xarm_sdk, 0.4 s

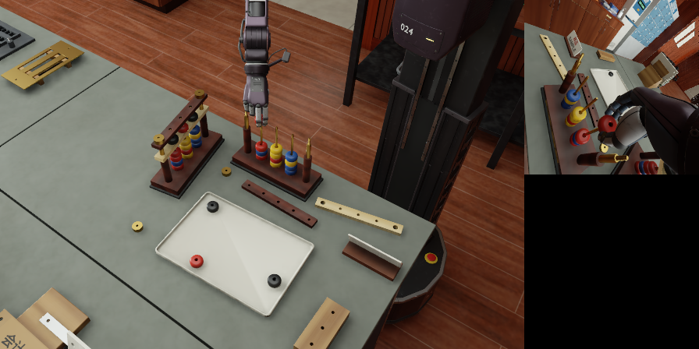R 390 -247 184, 0 0 -100, 70 71 0, 27, tips 12 19 104, 20 57 105, 5 59 105, -8 36 48, -18 35 43. Base. Camera 1062 458 1061, -46 -48 -75, -72 70 -1
arm.set_servo_cartesian([389.8, -246.5, 184.2, -180.0, 0.3, 135.4])
arm.set_gripper_position(281)
arm.move_thumb(12.4, 19.2, 104.4)
arm.move_index(19.9, 57.5, 105.4)
arm.move_middle(4.8, 59.5, 105.3)
arm.move_ring(-8.3, 35.7, 47.5)
arm.move_little(-18.2, 34.9, 43.2)
base.move(0.0, 0.0, 0.0)

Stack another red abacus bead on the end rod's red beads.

arm.set_servo_cartesian([391.1, -246.9, 125.6, -180.0, 0.3, 135.4])
arm.set_gripper_position(136)
arm.move_thumb(12.2, 20.1, 104.3)
arm.move_index(19.3, 57.3, 105.3)
arm.move_middle(4.9, 59.5, 104.4)
arm.move_ring(-8.4, 35.9, 47.7)
arm.move_little(-18.0, 34.9, 43.1)
base.move(0.0, -0.2, 0.0)
